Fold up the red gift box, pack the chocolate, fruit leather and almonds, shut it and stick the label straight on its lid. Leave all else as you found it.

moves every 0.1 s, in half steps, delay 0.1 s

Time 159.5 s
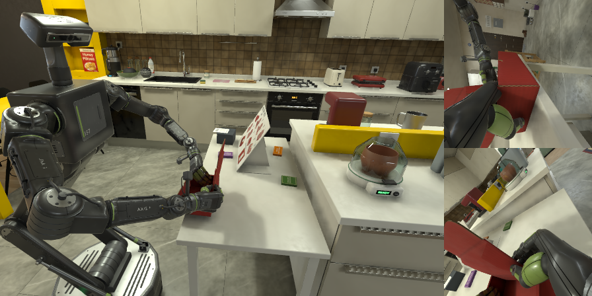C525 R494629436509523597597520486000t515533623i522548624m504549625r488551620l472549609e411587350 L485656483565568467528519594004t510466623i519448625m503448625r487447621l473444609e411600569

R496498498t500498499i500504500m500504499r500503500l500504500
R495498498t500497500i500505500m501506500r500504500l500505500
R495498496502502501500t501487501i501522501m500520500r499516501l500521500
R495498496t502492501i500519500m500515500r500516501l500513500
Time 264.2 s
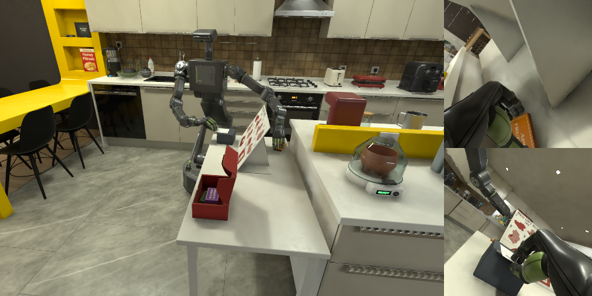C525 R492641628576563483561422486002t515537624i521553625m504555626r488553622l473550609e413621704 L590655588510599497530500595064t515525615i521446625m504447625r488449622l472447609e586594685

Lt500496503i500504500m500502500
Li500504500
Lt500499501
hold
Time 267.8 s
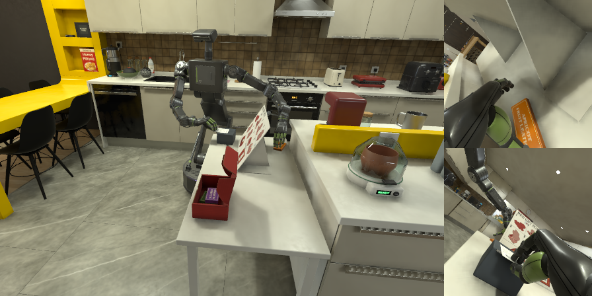C525 R492641628576563483561422486002t515537624i521553625m504555626r488553622l473550609e413621704 L596652598509599496542500591096t515529613i521378613m504377615r487377611l471382592e594588694

L513496525500506500500
L512496523500506500500
L506498516
L502498510500502500500
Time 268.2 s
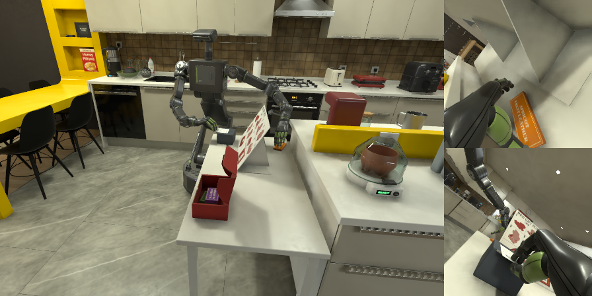C525 R492641628576563483561422486002t515537624i521553625m504555626r488553622l473550609e413621704 L599652602509599495546500589096t515529613i521378613m504377615r487377611l471382592e595587697

hold
hold
hold
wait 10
L501510494497504492500
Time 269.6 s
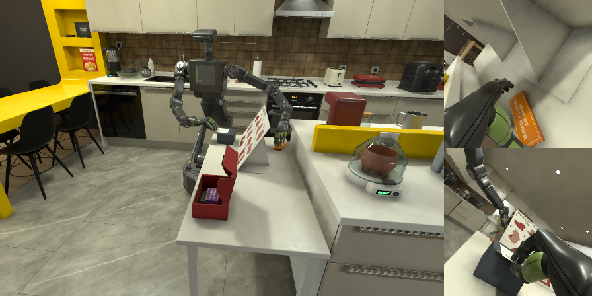C525 R492641628576563483561422486002t515537624i521553625m504555626r488553622l473550609e413621704 L599652603509599495546500589096t515529613i521378613m504377615r487377611l471382592e596586697

L502522486493508486500
L500526489
L499520497497502497500
L497516501
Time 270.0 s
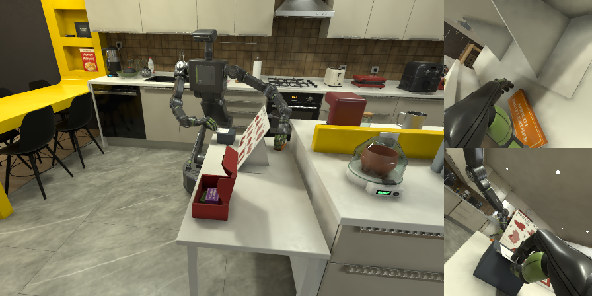C525 R492641628576563483561422486002t515537624i521553625m504555626r488553622l473550609e413621704 L600657600515599492549500587096t515529613i521378613m504377615r487377611l471382592e594590696

L499514502
L498508504
hold
hold
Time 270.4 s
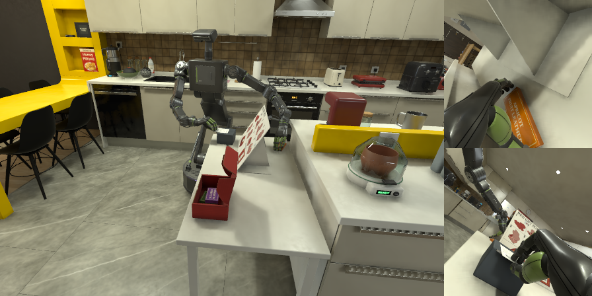C525 R492641628576563483561422486002t515537624i521553625m504555626r488553622l473550609e413621704 L600660600515598491550500587096t515529613i521378613m504377615r487377611l471382592e593592695

hold
L499498502t500501500m500501500r500501501l501500500
Rt500504499m500496498 L499502502t500497502i500502501m500502501l501500500
L499504502t501500500i500499500m500501500l500500499
L499506502t500497501i500502501m500502501
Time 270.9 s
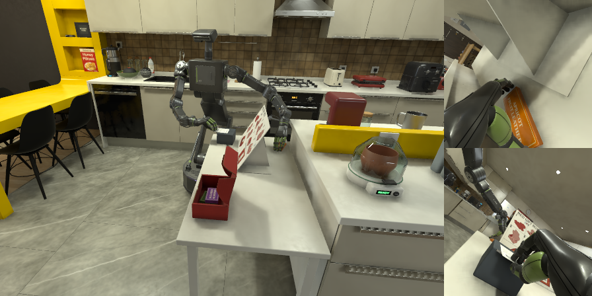C525 R492641628576563483561422486002t515537624i521553625m504555626r488553622l473550609e413621704 L600660600515598491550500587096t515528614i521379614m504378615r487378612l472382592e592592695

L499506502t500499500i500501501m500500501
R499498502 L499496502t500497502r500503502l500501501
L498496504t500496503i500502501m500501501r500505503l500502501
Lm500501500
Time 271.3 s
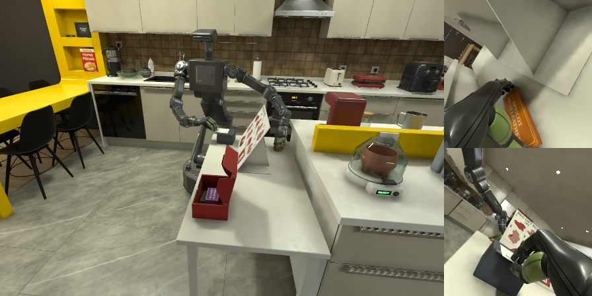C525 R492641628576563483561422486002t515537624i521553625m504554625r488553622l473550609e413621704 L600660600515598491550500587096t515526615i521380615m504379616r487381614l473386595e592593695

Lt500496502i500502501m500502500r500498498l499496496
Lt500494502i500502501r500496497
Lt501493503i500503502m500502501
Lt501493503i500504502m500503502r500503503l499502502
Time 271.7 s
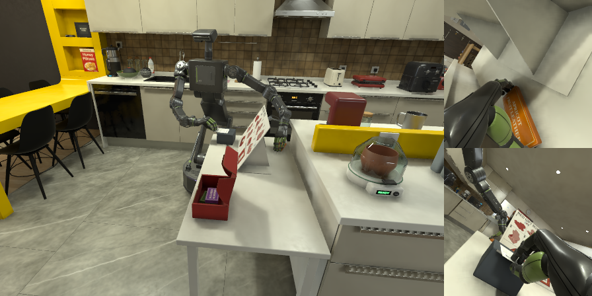C525 R492641628576563483561422486002t515537624i521553625m504554625r488553622l473550609e413621704 L600660600515598491550500587096t515523616i521381615m504380616r487379612l472385594e592593695

Lt501492503i500505502m500504502r500507505
Lt501492503i500504502l500503502
L498498504500502500500
L498498504i500503502m500502501
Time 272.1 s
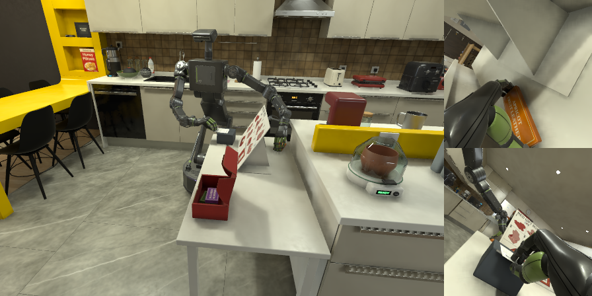C525 R492641628576563483561422486002t515537624i521553625m504554625r488553622l473550609e413621704 L600660600515598491550500587096t515519618i521384617m504383618r487385617l472389597e592593695

Lt500494502i500504502m500502501r500502501
L497498501i500504502m500502501l500501501
Lt499492503i500504502m500502502l500502502
L499498502i500504502
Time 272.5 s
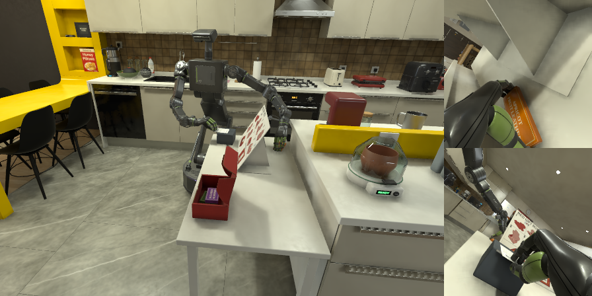C525 R492641628576563483561422486002t515537624i521553625m504554625r488553622l473550609e413621704 L600660600515598492550500586096t515518618i521385618m504385619r487386617l472389598e592592695

L501498513m500502501r500502501
L501500529500502500500t500492503i500505502m500502501l500501501
L500498546500504500500
L501498557500506500500i500505503r500503501l500501501
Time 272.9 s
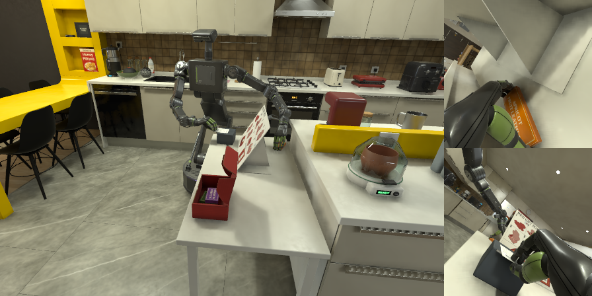C525 R492641628576563483561422486002t515537624i521553625m504554625r488553622l473550609e413621704 L600660605515598491552500586096t514517619i521385618m504385620r487386618l472391599e595589699

L501498564500508500500m500503501
L498496565500510500500t501492503i500506503l500501501e521478553
L494496563500518500500
L491498560500526500500t500491503i500507503m500502501l500501501
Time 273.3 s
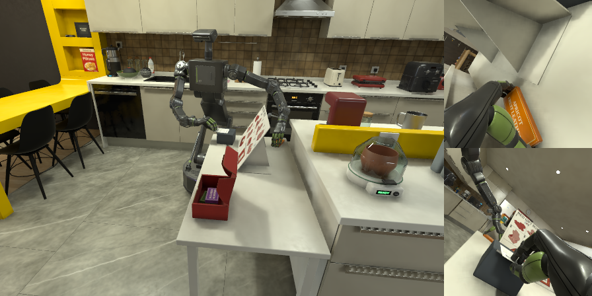C525 R492641628576563483561422486002t515537624i521553625m504554625r488553622l473550609e413621704 L599659616515598490557500582096t515518620i521385619m504386620r487387618l472392600e600584707

L490498557500530500500
L490496557502532501500
L489496550502532501500
L491496535500532500500
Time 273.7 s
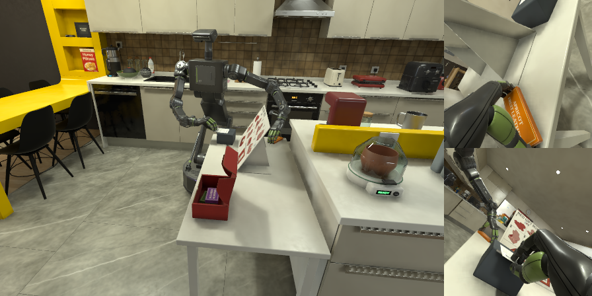C525 R492641628576563483561422486002t515537624i521553625m504554625r488553622l473550609e413621704 L597660629511598487576500565096t515517620i521385619m504386620r487387618l472393601e600587718

L492496523500532500500
L492496514500532500500
L491498511500532500500
L492498509500530500500t499490503m501502501r500503501
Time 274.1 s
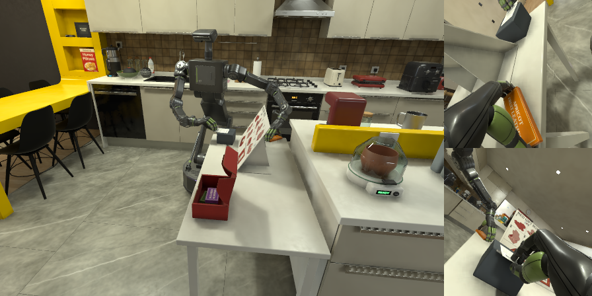C525 R492641628576563483561422486002t515537624i521553625m504554625r488553622l473550609e413621704 L595659632508598484588500547096t515518620i521385619m504386621r487387618l472393601e600588718

L494496508500526500500
L494496508500522500500
L497496507500514500500
L498498504
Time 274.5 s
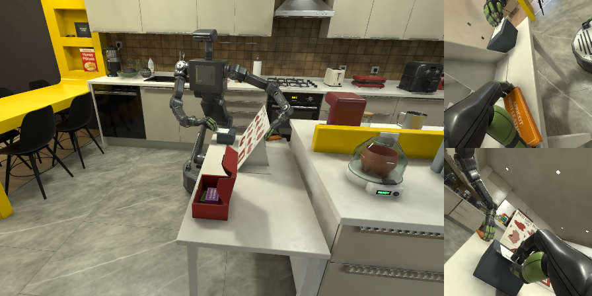C525 R492641628576563483561422486002t515537624i521553625m504554625r488553622l473550609e413621704 L594659634505598483595500530096t515518620i521386619m504386621r487387618l472393601e600588715

hold
L499496502500500500500
Lt499491502i500505502m500501500
L497498501t499496501i500502501r500501501
